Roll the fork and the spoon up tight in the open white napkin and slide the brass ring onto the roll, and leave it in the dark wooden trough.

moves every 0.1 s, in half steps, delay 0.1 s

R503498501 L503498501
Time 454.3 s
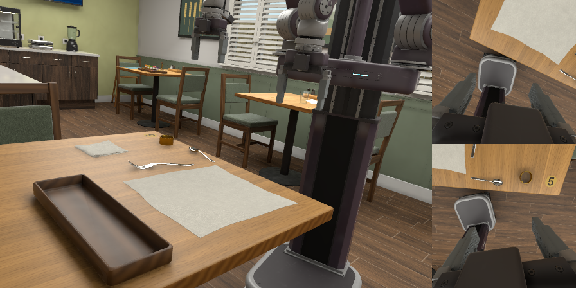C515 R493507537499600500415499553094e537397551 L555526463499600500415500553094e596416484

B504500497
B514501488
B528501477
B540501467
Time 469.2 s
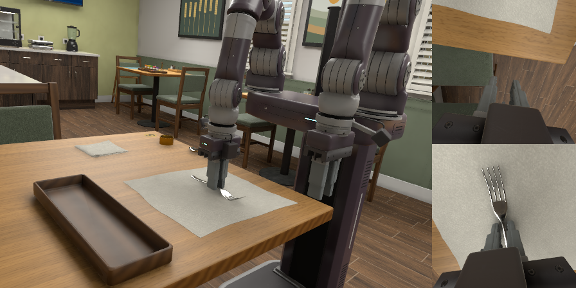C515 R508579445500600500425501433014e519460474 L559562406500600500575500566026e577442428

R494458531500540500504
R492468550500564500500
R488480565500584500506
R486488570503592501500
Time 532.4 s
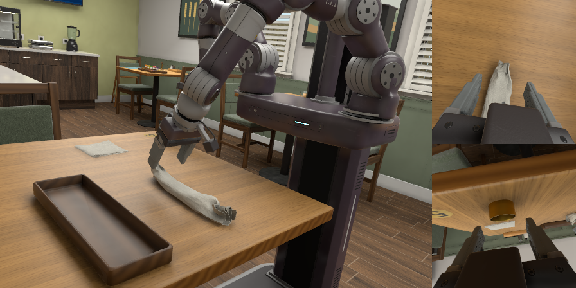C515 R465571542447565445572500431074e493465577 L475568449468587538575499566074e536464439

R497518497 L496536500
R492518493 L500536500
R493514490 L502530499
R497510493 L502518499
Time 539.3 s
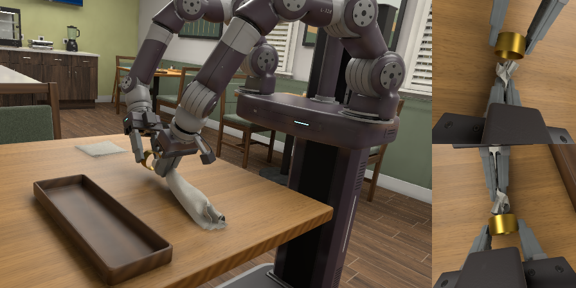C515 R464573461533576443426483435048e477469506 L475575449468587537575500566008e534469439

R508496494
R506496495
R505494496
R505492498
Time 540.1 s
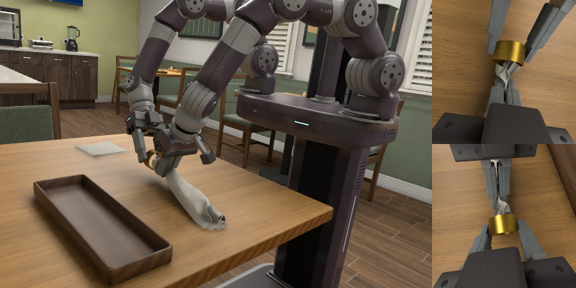C515 R466572458533576443426483435048e479468505 L475575449468587537575500566008e534469439

R512500488
R512500488
R511502491
R508502494
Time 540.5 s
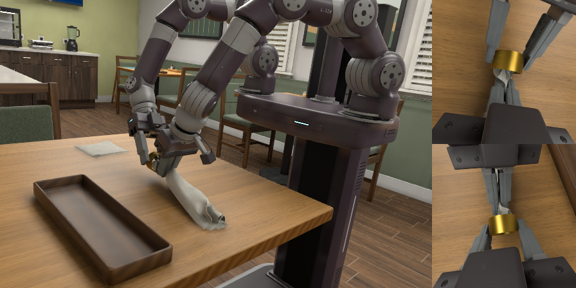C515 R468572456533575443426483435048e480468503 L475575449468587537575500566008e534469439

R506500495
hold
hold
hold
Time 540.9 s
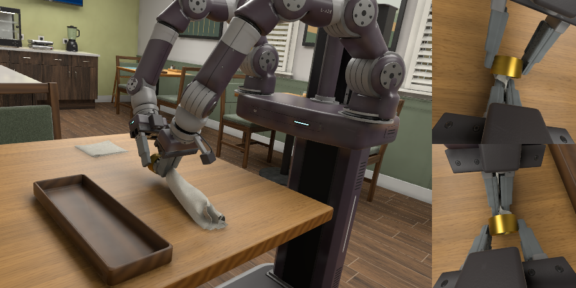C515 R469573454533575443426483435048e480469502 L475575449468587537575500566008e534469439

hold
R500498500
R501500502
R499502503
R497504503
R498504505
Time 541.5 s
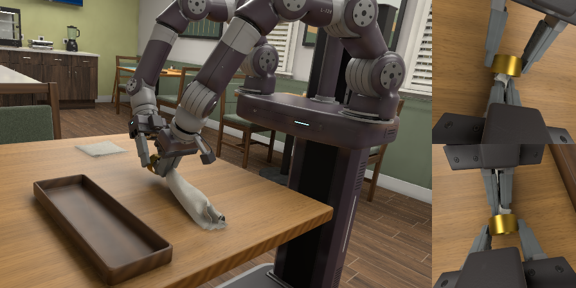C515 R469574455533575443426483435048e480469502 L475575449468587537575500566008e534469439

R500504504
R499504503
hold
hold
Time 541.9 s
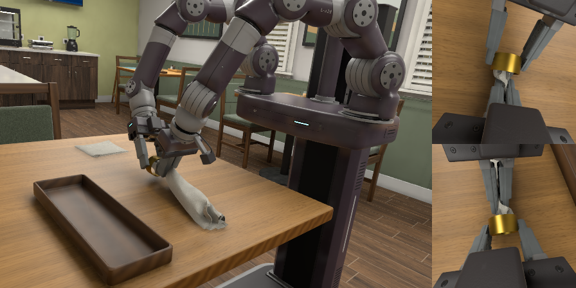C515 R468575456533575443426483435048e479471503 L475575449468587537575500566008e534469439

hold
R502500499 L502500499
R504502498 L502504499
R506504495 L502508499
R506506493 L503510501
R506506493 L503508501
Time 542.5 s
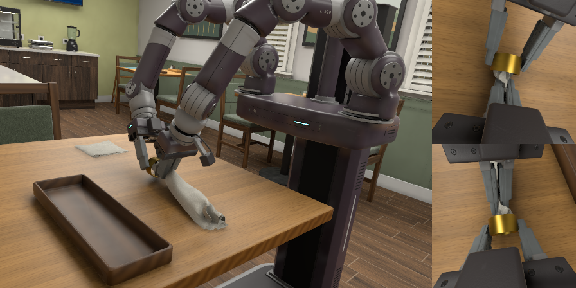C515 R468576455533575443426483435048e479471502 L474576449468587538575500566008e533470438

R505502496 L504504498500500500509
L506500495
L508496494500500500532
L508494494
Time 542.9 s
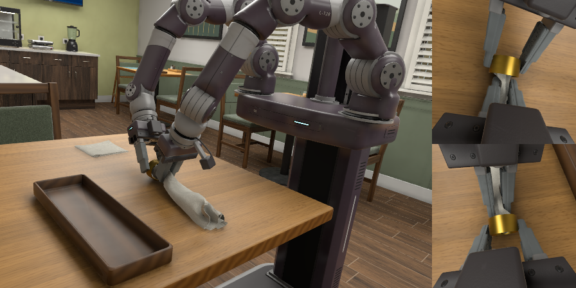C515 R469577454533575443426483435048e479472502 L475577449468587537575499566017e533471438

L508494494501500502506
R504498498 L507496492
R505498498 L509498491500500500506
R508498494 L512500488
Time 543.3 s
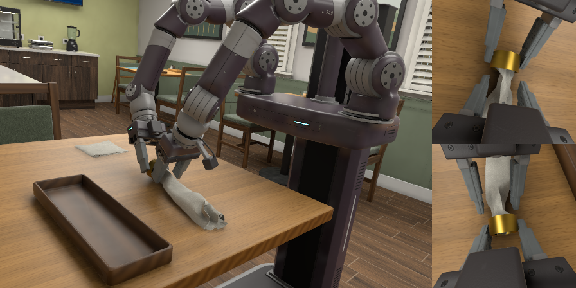C515 R469577454533575443426483435048e479472501 L476577448467587538575500566051e534471437

R512498488 L514500483500500500507
R515498484 L514500483
R519498483 L516500482500500500504
R519500483 L516500482
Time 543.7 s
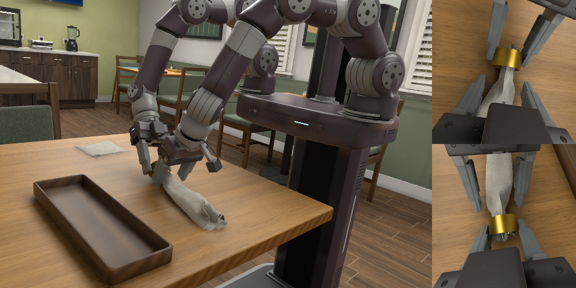C515 R471577452533575443426483435048e480472500 L478577444467587538575499566064e535470435

R517500484 L514500483
R512498488 L511500486
R509498491 L507500492
hold
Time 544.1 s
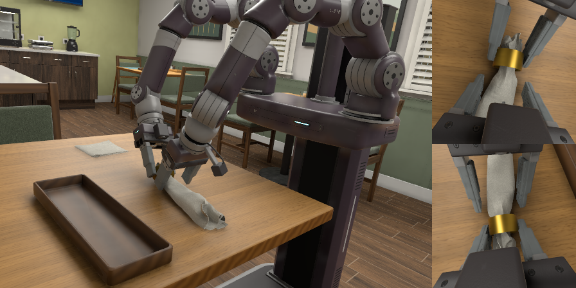C515 R474577448533576443426483435048e482472497 L481577440467587538575499566068e536470432

L502498499
L502498499
hold
R502498499501500502518
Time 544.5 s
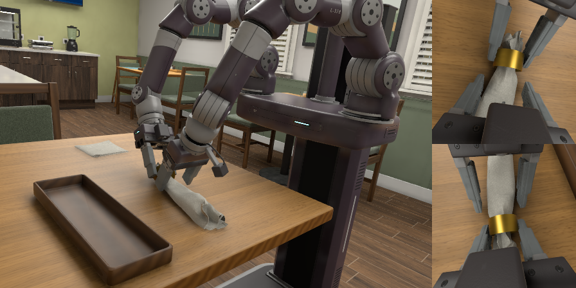C515 R475577447533575443426483435048e482472497 L481577440468587538575499566068e537470432

hold
R501498502 L501498502
R497500508506500499500 L496498506
R494504511513500499500 L492500512
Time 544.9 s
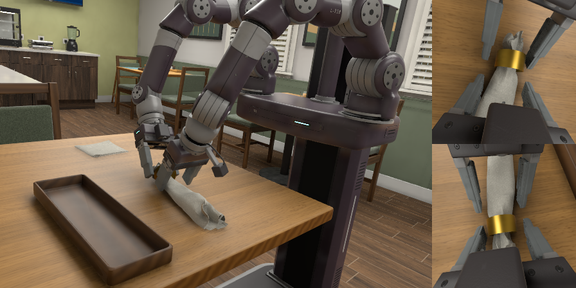C515 R475577447532576443426483435066e483472497 L481577440468587538575499566068e536470432

R490508518523500498500 L486500522
R488508523530502498500 L480498529
R489506520526502499500 L483498525
R493504514518500501500 L490500516
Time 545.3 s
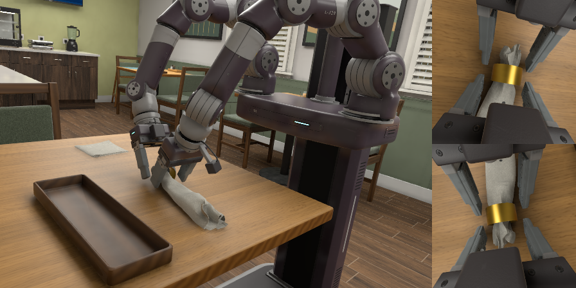C515 R472579451533583456425495434066e481470495 L478578444468587538575499566068e535471435

R497502508509500500500 L496498506
L501498502
hold
L503498501
hold
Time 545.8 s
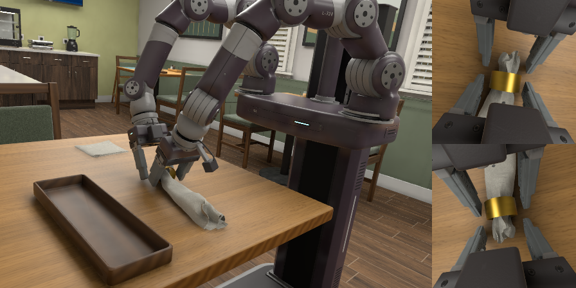C515 R471580453533587463425500434066e481470494 L476578446467587538575499566068e534472436

hold
R503498501500500500474 L502498499500500500486
R501498502500500500460 L502498499500500500460
R501498502500500500468 L503498501500500500460
R501498502500500500490 L503498501500500500460
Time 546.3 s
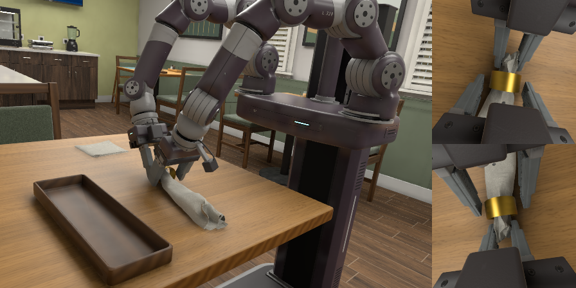C515 R471580453533587463425501434019e481470494 L476578446468587538575499566068e534472436

R501498502500500500490
R499498503500500500492
R501498502500500500495 L505498496500500500460
L509498491500500500490
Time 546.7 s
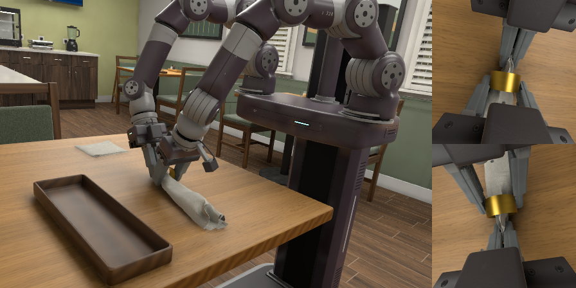C515 R470580454534587463425501434006e481470494 L476578446468587538575499566047e534472436

L515498484500500500490
L521496479500500500490
L527496472
L532496468
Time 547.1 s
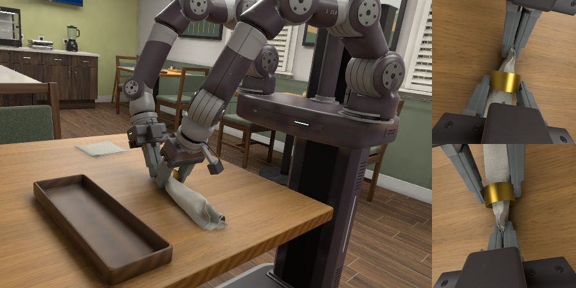C515 R470580454534587463425501434006e481470494 L480578442468587538575499566047e535471434

L535498465
L535500465
L535498465
L535498466
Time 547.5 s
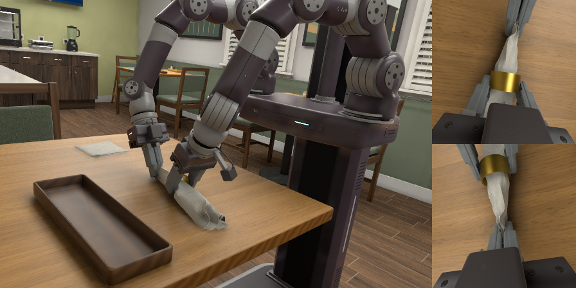C515 R470580454534587463425501434006e481470494 L487578434468587538575499566047e539470429

L528498474
L519498483500500500519
L509498491
hold
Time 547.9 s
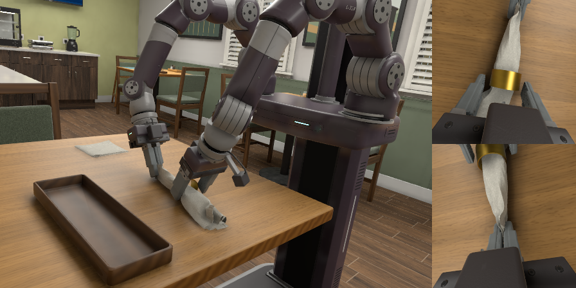C515 R470580454534587463425501434006e481470494 L492578429468587538575499566065e542469425

hold
L503498501
L506492495
L514482487
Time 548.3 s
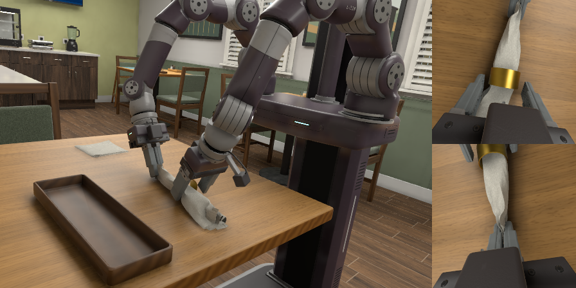C515 R470580454534587463425501434006e481470494 L492577429468587538575499566066e543469425

L524472476
L535466465500500500504
L545474453
L554486445500500500500
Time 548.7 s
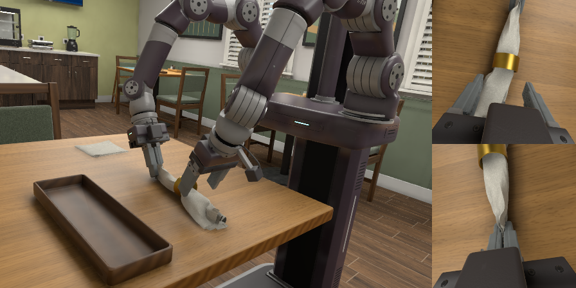C515 R470580454534587463425501434006e481470494 L497572423467587538575499566070e547464422

L559492441
L560496442
L547498454
L531498471500500500500
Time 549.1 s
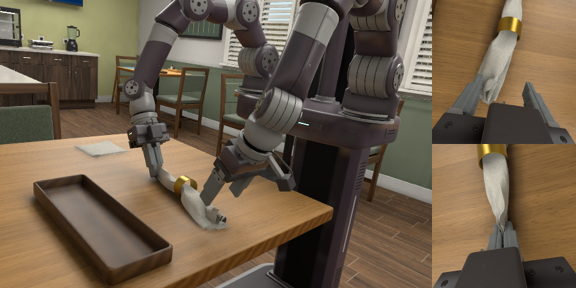C515 R470580454534587463425501434006e481470494 L510570409467587538575500566070e555462415

L516498486
hold
hold
hold
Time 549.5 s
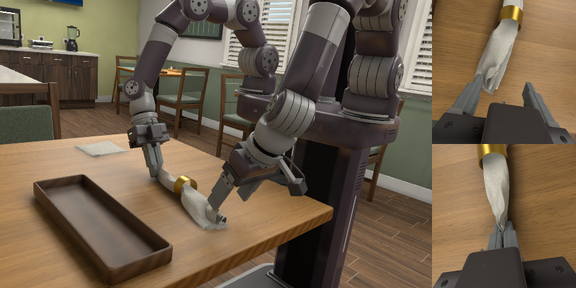C515 R470580454534587463425501434006e481470494 L513570406467587538575500566070e558462412

L503498501
R501498502
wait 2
L501498502
L501498502500500500505
L494498496
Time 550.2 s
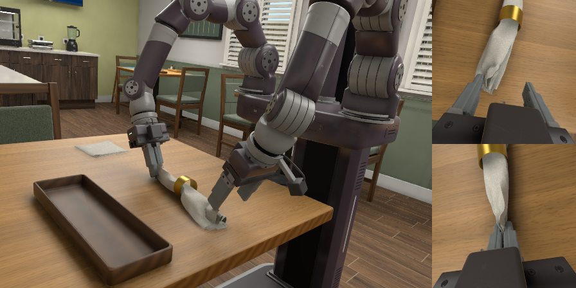C515 R470580454534587463425501434006e481470494 L513570406467587538575500566070e558462412

L486498489
L481504482
L477510478
L482524484
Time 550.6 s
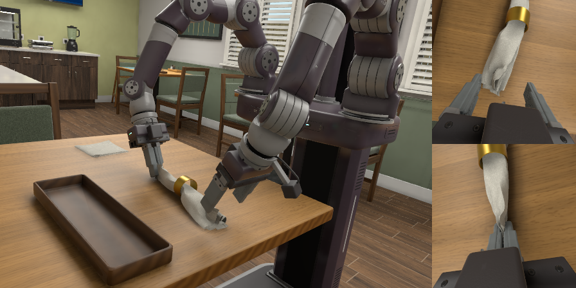C515 R470580454534587463425501434006e481470494 L510571403468587538575499566075e556464411

L492536493
L499534498
L503524501
L501514502
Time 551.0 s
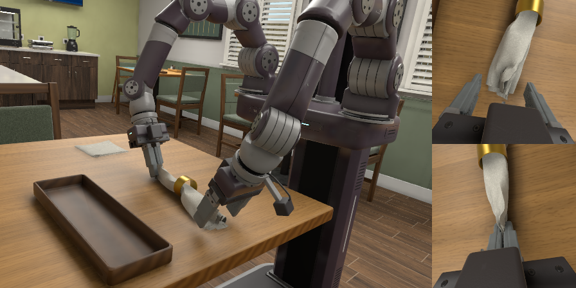C515 R470580454534587463425501434006e481470494 L508578401468587538575499566075e554471409

L501508502
hold
L502500499500500500473
L502500499
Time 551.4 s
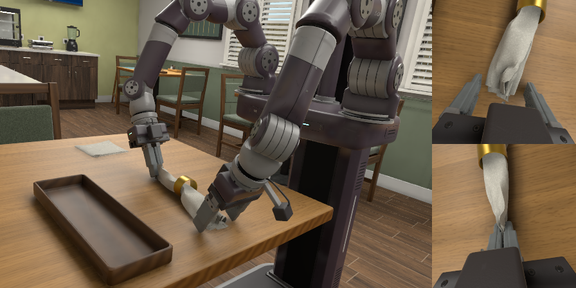C515 R470580454534587463425501434006e481470494 L508580402467587538575499566075e553472408

L502500499498500501460
L504498500498500501474
L504498500500500500490
L504498498502500499490
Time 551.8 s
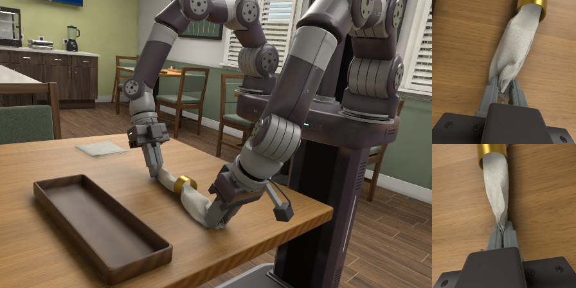C515 R470580454534587463425501434006e481470494 L508580401467587537575500566025e553472408

L502498499500500500490
L502498499500500500490
L501498502500500500492
L501498502500500500493
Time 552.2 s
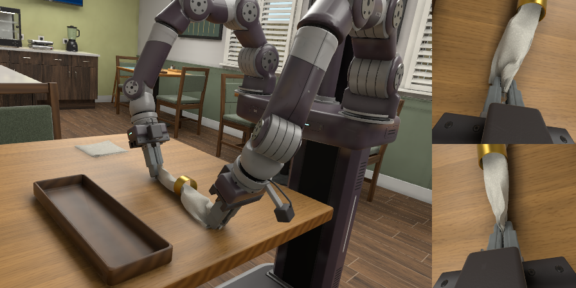C515 R470580454534587463425501434006e481470494 L508580401467587538575499566006e553473408

hold
hold
hold
R500488500 L500488500
R498476501 L499476498498500501500
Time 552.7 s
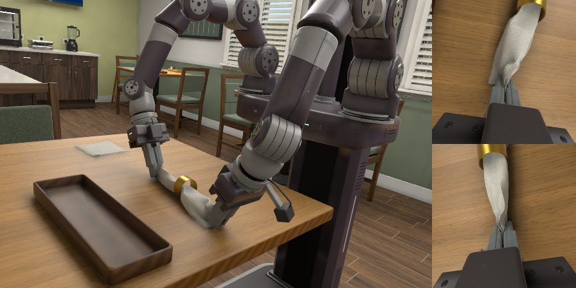C515 R470580454534587463425501434006e481470494 L508579401467587538575499566006e553473408

R497462499499500503500 L498460496
R493448494 L497448493498500501500
R482440484497500503500 L486440484497500503500
R470440472494498505500 L476438476494500507500
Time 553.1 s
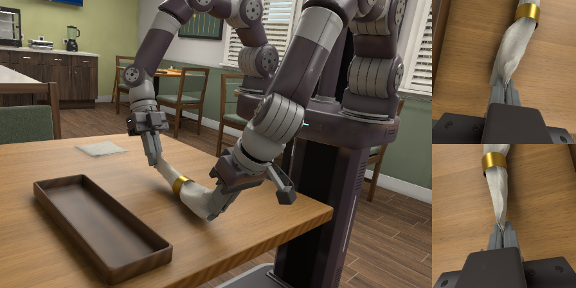C515 R469572453532587462425499434006e483464496 L507572400467587537575501566006e555467409

R458442460491498509500 L466442465493500510500
R450446452492498510500 L461448458492498510500
R442458445490498511500 L452458452488498512500
R435468439486498513500 L445468446489498514500
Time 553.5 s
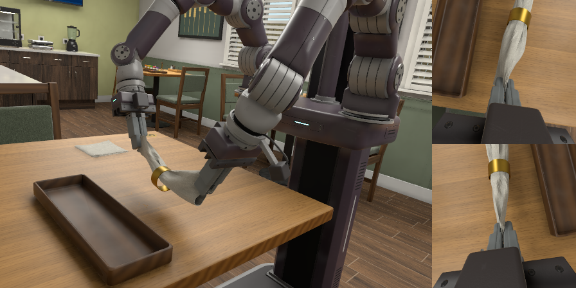C515 R460559444527587458426491433006e484460495 L500559392461586532574509567006e556461411

R430478437485500516500 L443478442487498515500
R429484435485500516500 L445484441485498516500
R432492436487500515500 L447494445487498515500
R434502437487500515500 L447502445487498515500
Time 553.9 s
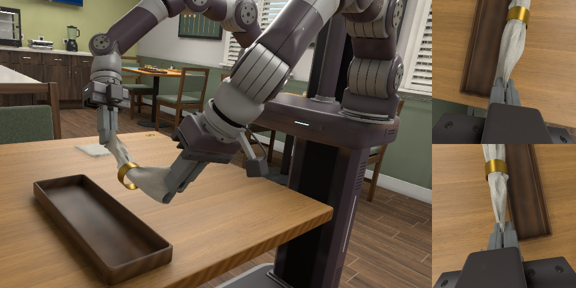C515 R445554430519585450428478434006e480465491 L488554380452585523572523566006e554465408

R438508440487498515500 L450508448487498515500
R441512448486498513500 L454514453489498514500
R452522458487500510500 L463520462490498511500
R467528471491502509500 L475526474493498508500
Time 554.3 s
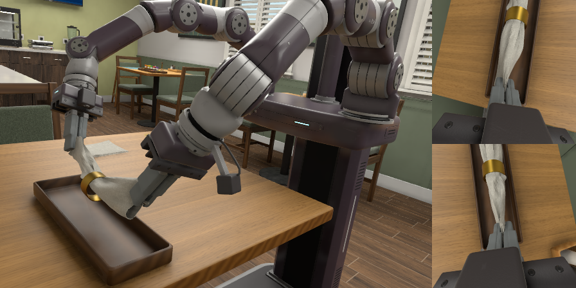C515 R430557416512581442433464435006e475478486 L475556367443581515568536563006e550475404

R482524484 L487524486495498504500
R491516495 L497516493
R498508501499500503500 L501506497
L503502501
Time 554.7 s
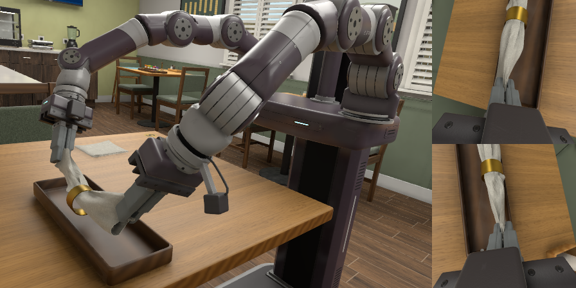C515 R426562412510580440433461437006e472487484 L472561364441580513567539563006e548482402

hold
hold
hold
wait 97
R505500506 L504500505
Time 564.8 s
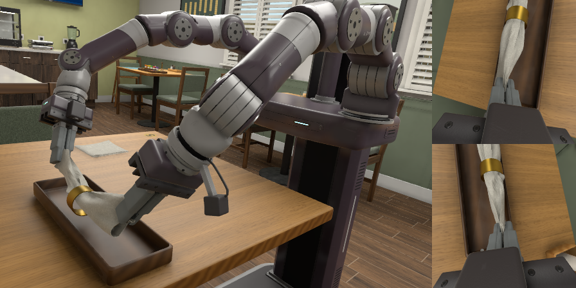C515 R426562412509580440434460437006e472487484 L472561364441580512567540563006e548482402

R508504512500502500500 L508504507498502501500
R512510517500504500500 L509510509
R512516517498504501500 L509518511500502500500
R510528513 L506528508
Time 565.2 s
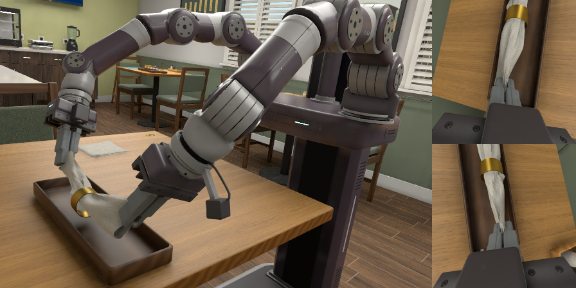C515 R428564414508579440432460438006e473486485 L473564366441580513567540562006e548482402

R506536508 L504536505500502500500
R502538504 L503538503
R501536502 L503534501
R503526503 L503526501
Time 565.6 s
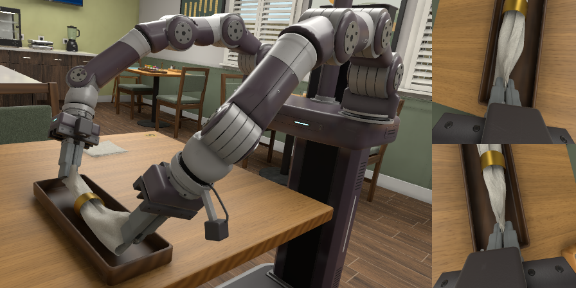C515 R429572415508579440432460438006e473490485 L473572366441580514568540561006e547488402

R503516503 L503518503
R501508502 L502508504
R501504502 L501504502
hold
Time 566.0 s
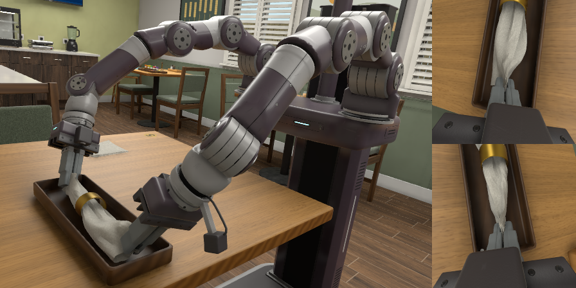C515 R429576416508579439432460438006e472493485 L473576367441580514568540561006e547491401

R503500501 L503500501
hold
hold
hold
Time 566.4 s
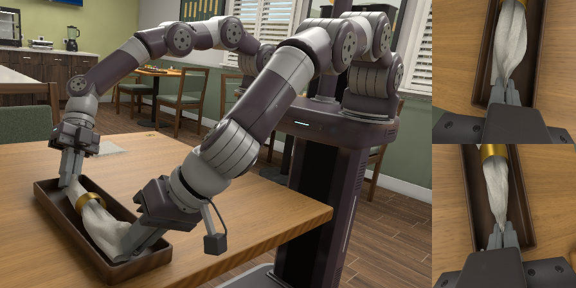C515 R429576415508579440432460438006e472494485 L473576367441580514568540561006e547492401

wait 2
R501494502500500500514 L501494502500500500514
R501490502 L503490501
R502486505 L505486502
R502482510 L511482500
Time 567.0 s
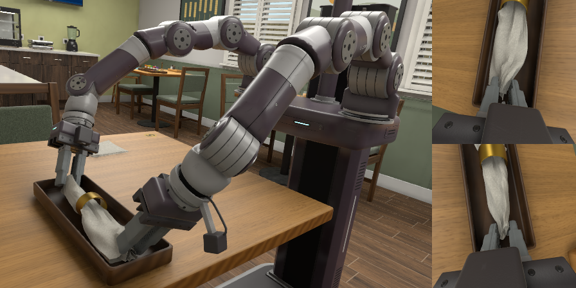C515 R429576416508579440432460438020e472493485 L473575367441580514568540561020e547491401

R500470515 L516470497
R501460522500500500510 L521460497501500502510
R506454528 L528454503
R510450533500500500511 L534450507500500500511
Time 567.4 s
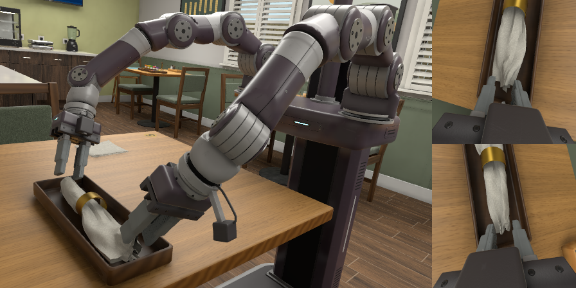C515 R428571418508579439432460439030e473487487 L476570366441579513568540561030e549485401

R519444542 L542444516
R530442548500500500509 L551442525500500500509
R536440552 L556438527
R534442551 L554442526
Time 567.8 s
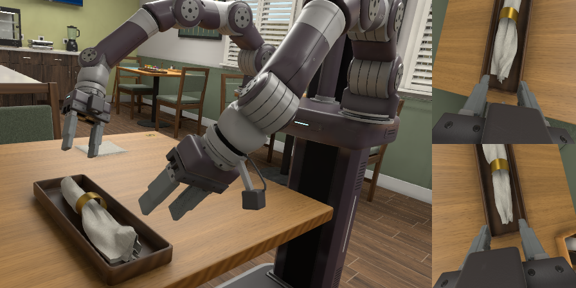C515 R432558427507579439432459439050e477473493 L485558369440579513567541562050e556471405

R525454537 L540456521501502497500
R515470524 L526472514
R508486512 L513486505
hold
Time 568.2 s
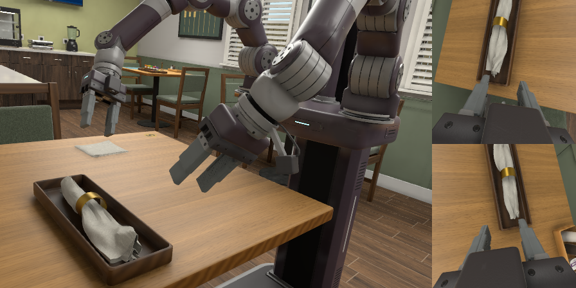C515 R438549436507579439432459439050e482462499 L495548373441579513568541562050e562461409

L501498502
hold
hold
hold
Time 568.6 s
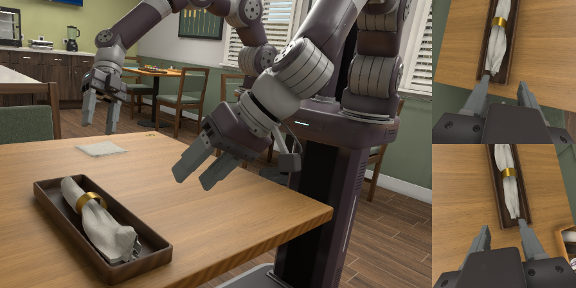C515 R438548436507579439432460439050e482461499 L495548373441580514568540561050e562460409

hold
hold
hold
hold
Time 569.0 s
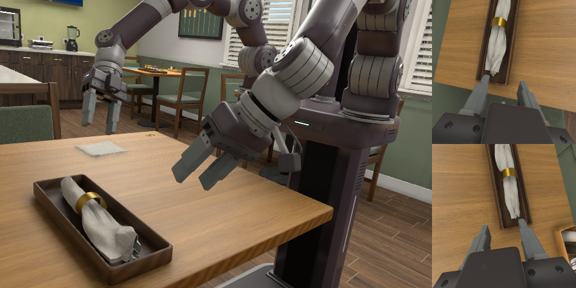C515 R438548436507579439432460439050e482461499 L495548373441580514568540561050e562460409

hold
hold
hold
hold
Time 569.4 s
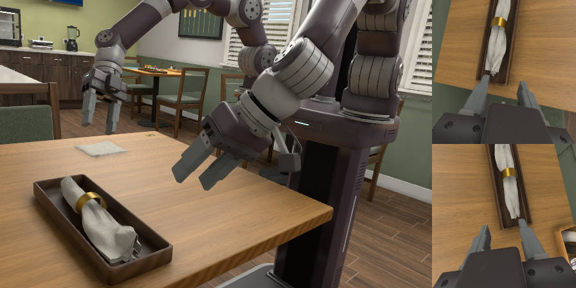C515 R438548436507579439432460439050e482461499 L495548373441580514568540561050e562460409

done
